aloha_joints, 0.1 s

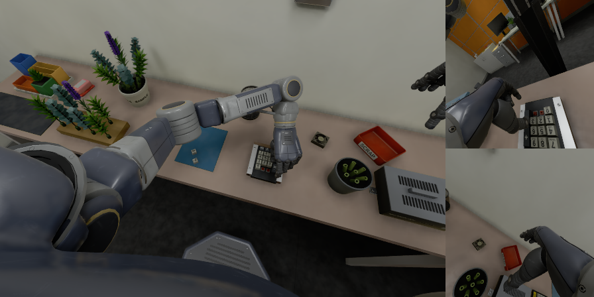R joints 59 81 -52 98 65 -96 25, 517 -314 1164, 0 0 -100, 100 0 0, 96, tips 15 -12 123, 21 106 124, 4 106 125, -13 107 122, -28 104 102. L joints -4 64 -67 48 99 -104 -106, 399 -62 918, -15 -5 -99, 92 36 -16, 27, tips 15 -18 124, 15 -76 125, 6 -44 74, -10 -40 66, -21 -39 60. Torso joints 623. Base. Head 17 59. Camera 99 18 1469, 49 16 -86, 30 -95 0
[-0.070, 1.113, -1.167, 0.846, 1.734, -1.816, -1.855, 0.28, 0.015, -0.018, 0.124, 0.015, -0.076, 0.125, 0.006, -0.044, 0.074, -0.010, -0.040, 0.066, -0.021, -0.039, 0.060, 1.037, 1.407, -0.901, 1.706, 1.134, -1.681, 0.441, 1.00, 0.015, -0.012, 0.123, 0.021, 0.106, 0.124, 0.004, 0.106, 0.125, -0.013, 0.107, 0.122, -0.028, 0.104, 0.102, 0.623, 0.000, 0.000, 0.000, 0.303, 1.026]

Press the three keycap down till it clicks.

[-0.070, 1.107, -1.169, 0.843, 1.730, -1.812, -1.861, 0.28, 0.015, -0.018, 0.124, 0.015, -0.075, 0.125, 0.006, -0.044, 0.074, -0.010, -0.040, 0.066, -0.021, -0.039, 0.059, 1.037, 1.407, -0.900, 1.706, 1.134, -1.681, 0.441, 1.00, 0.015, -0.012, 0.123, 0.021, 0.106, 0.124, 0.004, 0.106, 0.125, -0.013, 0.107, 0.122, -0.028, 0.104, 0.102, 0.623, 0.000, 0.000, 0.000, 0.302, 1.025]
